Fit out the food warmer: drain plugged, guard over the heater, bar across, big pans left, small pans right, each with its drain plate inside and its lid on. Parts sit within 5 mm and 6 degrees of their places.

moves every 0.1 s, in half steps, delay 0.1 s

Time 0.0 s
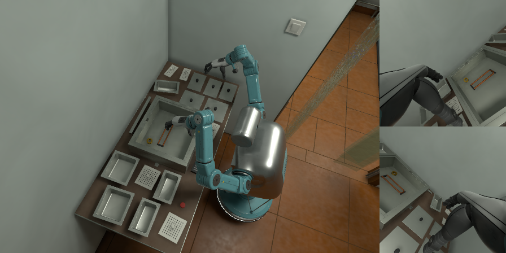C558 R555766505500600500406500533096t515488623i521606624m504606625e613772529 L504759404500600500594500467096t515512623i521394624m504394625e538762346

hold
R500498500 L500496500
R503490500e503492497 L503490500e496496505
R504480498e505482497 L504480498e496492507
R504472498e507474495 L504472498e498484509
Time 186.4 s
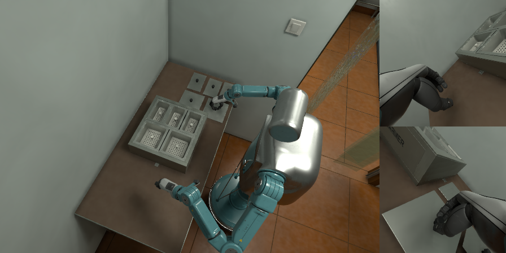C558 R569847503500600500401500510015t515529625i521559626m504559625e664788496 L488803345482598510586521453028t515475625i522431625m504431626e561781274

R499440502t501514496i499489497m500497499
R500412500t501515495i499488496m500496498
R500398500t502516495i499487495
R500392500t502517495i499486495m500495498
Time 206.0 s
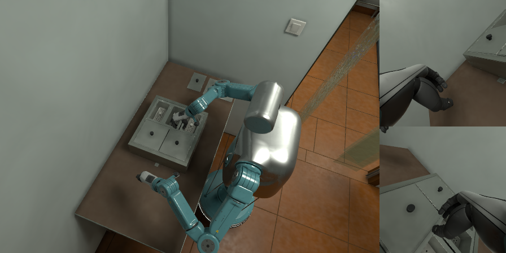C558 R505805441508599491402509516030t515524624i521569625m504570626e568781493 L464803354482598510586521453028t515475625i522431625m504431626e537781282

R516490615485504484500
R519494615486504485500
R519494615488504487500
R520496613489504488500
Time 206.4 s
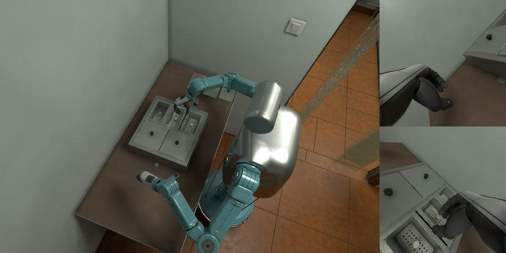C558 R510803465518596480404522517030t515524624i521569625m504570626e581777506 L464803354482598510586521453028t515475625i522431625m504431626e537781282

R520500613491504489500
R523506613495504490500
R525510612498504496500
R526514610501506498500
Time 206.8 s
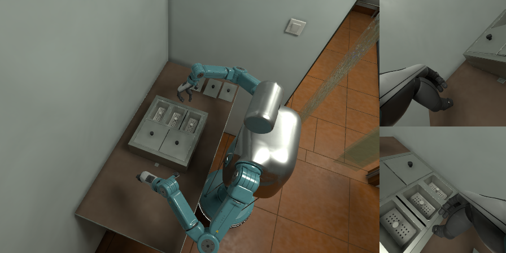C558 R514804488524593473406530518030t515524624i521569625m504570626e592773514 L464803354482598510586521453028t515475625i522431625m504431626e537781282

R529518610503506500500
R530522609506504502500
R530526606509504505500
R531530604512504508500
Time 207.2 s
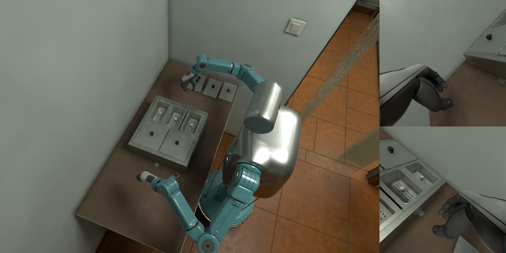C558 R520808512522594475407528522030t515524624i521569625m504570626e602770518 L464803354482598510586521453028t515475625i522431625m504431626e537781282

R531532604515504510500
R533534603516504512500
R534536601516504512500
R535538600516504512500
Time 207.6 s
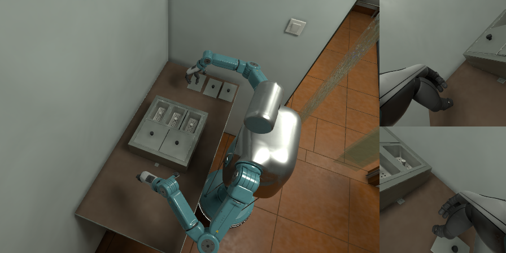C558 R527815534515598484406519527030t515524624i521569625m504570626e612768520 L464803354482598510586521453028t515475625i522431625m504431626e537781282

R535540600517504514500
R534542598517504514500
R532544597515504513500
R527558582512504511500
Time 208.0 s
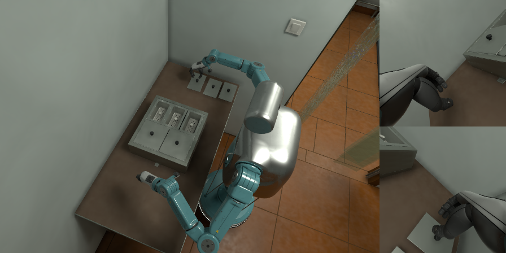C558 R534823556505600495405506531030t515524624i521569625m504570626e618768520 L464803354482598510586521453028t515475625i522431625m504431626e537781282

R520570562508504507500
R512568535506502502500
R504552514
R500530503
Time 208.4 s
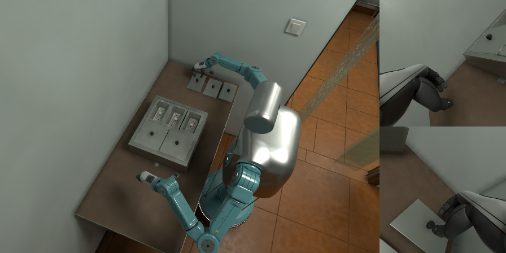C558 R537837567500600500406500533030t515524624i521569625m504570626e616774518 L464803354482598510586521453028t515475625i522431625m504431626e537781282

hold
hold
hold
hold
R497520500t500499500i500501500m500501500
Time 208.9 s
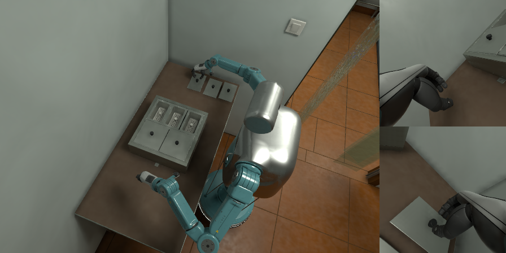C558 R537839567500600500406500533030t515524624i521569625m504570626e614775517 L464803354482598510586521453028t515475625i522431625m504431626e537781282

R497538500499500502500
R497542500
R500532500
R500518500
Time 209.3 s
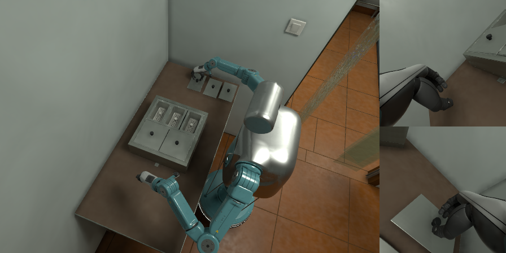C558 R537845567500600499406500533031t515524624i521570625m504570626e611778516 L464803354482598510586521453028t515475625i522431625m504431626e537781282

hold
hold
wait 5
Rt500505500i500496500m500494500
hold
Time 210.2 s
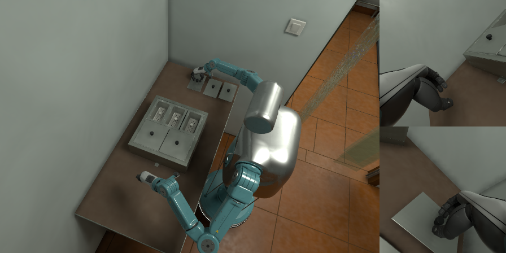C558 R537847567500600500406500533031t515524624i521570625m504570626e610779515 L464803354482598510586521453028t515475625i522431625m504431626e537781282

Rt500505500i500496500m500494500
Rt500504500i500495500m500494500
Rt500504500m500494500
Rt500499500i500495500m500494500
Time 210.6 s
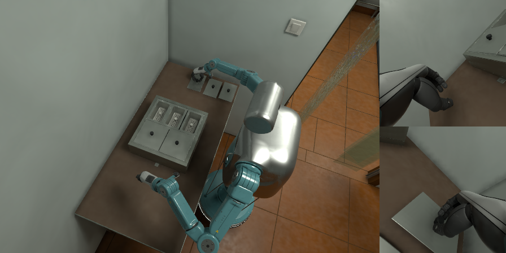C558 R537847567500600500406500533020t515529624i521565625m504563626e610779515 L464803354482598510586521453028t515475625i522431625m504431626e537781282

Ri500495500m500499499
Rt500504499i500498500m500498499
R503500500t501513497i500497498m500497498
Rt501515497i500496498
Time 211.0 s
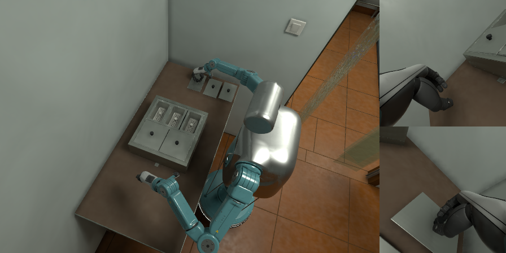C558 R537847567500600500406500533017t515528625i521561626m504560625e610779515 L464803354482598510586521453028t515475625i522431625m504431626e537781282

R500486500t501512497i500495498
R497462497i500493498m500496498
R492438491t500510497m500495498
R486418480
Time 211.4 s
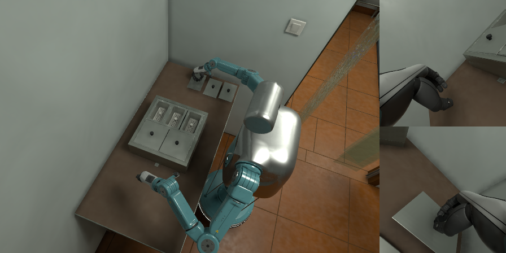C558 R537844567500600500406500533014t516532624i521562625m504560625e612778516 L464803354482598510586521453028t515475625i522431625m504431626e537781282

R475412465t500511496i499492497
R464418450t500513496i499491497m501495498
R453436435t501515495i499490497m501494498
R447452424e489490504
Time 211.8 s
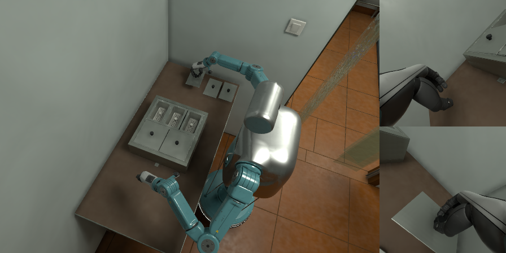C558 R532827560500600500406500533014t515532624i521561625m504559625e617771519 L464803354482598510586521453028t515475625i522431625m504431626e537781282

R442466417e479500500
R440474416500502500500
R437478414
R439478415
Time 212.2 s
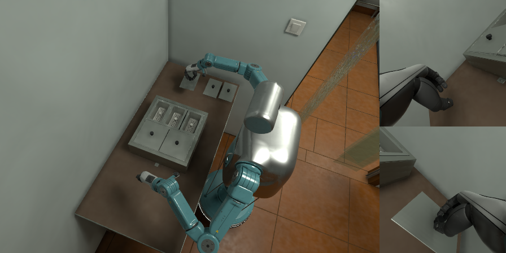C558 R520819543500600500406500534013t515532624i521561625m504559625e613771519 L464803354482598510586520453028t515475625i522431625m504431626e537781282

R440478413
R440480413
R439478415
R440480413
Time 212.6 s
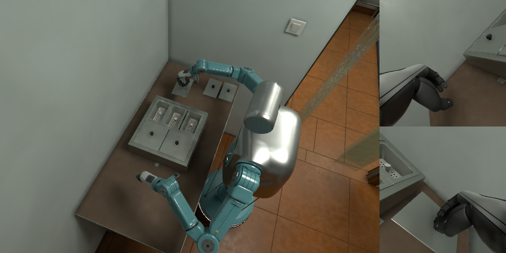C558 R507815525500600500406500534013t515532624i521561625m504559625e602776516 L464803354482598510586521453028t515475625i522431625m504431626e537781282

R440478413
R440478413
R439478415500502500500
R439480415
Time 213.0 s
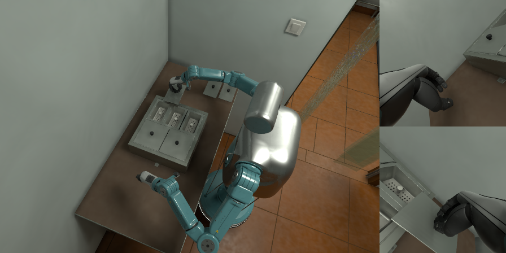C558 R495810507500600500406500534013t515532624i521561625m504559625e588778510 L464803354482598510586521453028t515475625i522431625m504431626e537781282

R439478415e429492457
R439478415e429488454
R443486419e434490451
R449500424e444494449
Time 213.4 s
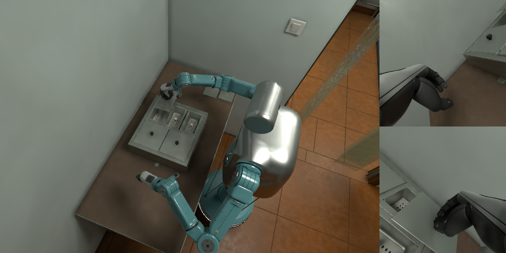C558 R482806489500600500406500535013t515532624i521561625m504559625e572777500 L464803354482598510586521453028t515475625i522431625m504431626e537781282

R461514445
R478528470
R494528489
hold
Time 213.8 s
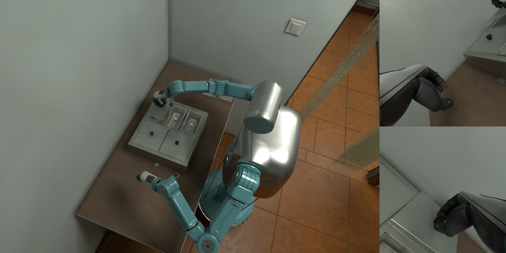C558 R473808477501600500406501535013t515532624i521561625m504559625e564777491 L464803354482598510586521453028t515475625i522431625m504431626e537781282

R500504500
R500500500
R500500500500502500500
hold
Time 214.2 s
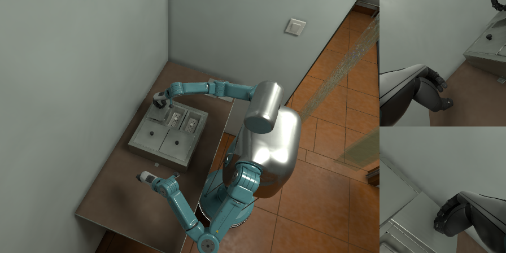C558 R473811477500600500406500535013t515532624i521561625m504559625e564778491 L464803354482598510586521453028t515475625i522431625m504431626e537781282

hold
R498510499499502507500
R494522498499504513500
R496526499499504513500
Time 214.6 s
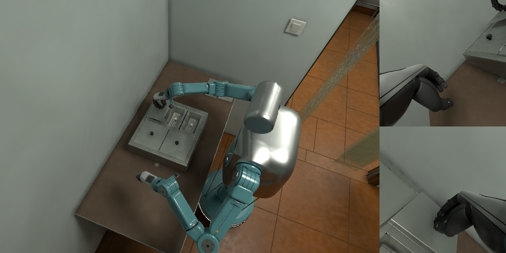C558 R473811476498600500407499536013t515532624i521561625m504559625e565779491 L464803354482598510586521453028t515475625i522431625m504431626e537781282

R498522499
R500516500500502503500
R502512501
R506508502
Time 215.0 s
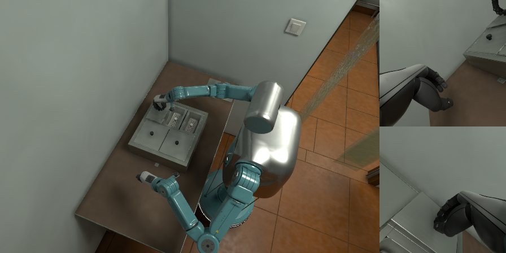C558 R472816476493600500408493538013t515532624i521561625m504559625e567783490 L464803354482598510586521453028t515475625i522431625m504431626e537781282

R507504504
R507502504
R503500503498500499500
R500502500500500494500
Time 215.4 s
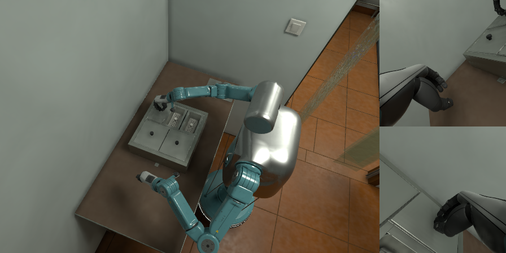C558 R473817477492600500408493538013t515532624i521561625m504559625e568783491 L464803354482598510586521453028t515475625i522431625m504431626e537781282

R496504499501500490500
R496504499501500490500
R497502497501500493500
R500502497
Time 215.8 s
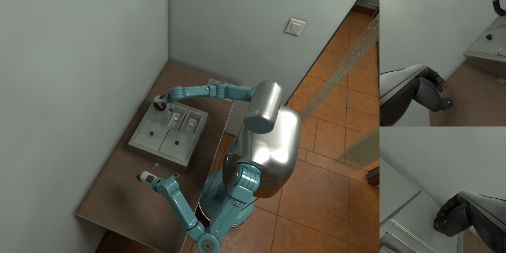C558 R473818477498600500408498538013t516532624i521562625m504559625e566782490 L464803354482598510586521453028t515475625i522431625m504431626e537781282

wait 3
Rt501511497i499492497m500496498
R500500500t500504499i500497499m500499499
R500498500t500499500i500501500m500501500
R500496500t500499500i500501500m500501500
R500490500t500498500i500502500m500502500
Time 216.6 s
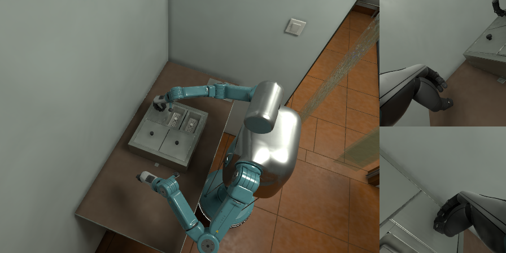C558 R473818477499600500408499538015t516531624i521562625m504560625e565782489 L464803354482598510586521453028t515475625i522431625m504431626e537781282

R500482500t500498500i500502500m500502500
R500474500t500494500i500505500m500507500
R502468501t500495500i500505500m500508500
R512460508498502499500t500497500m500506500
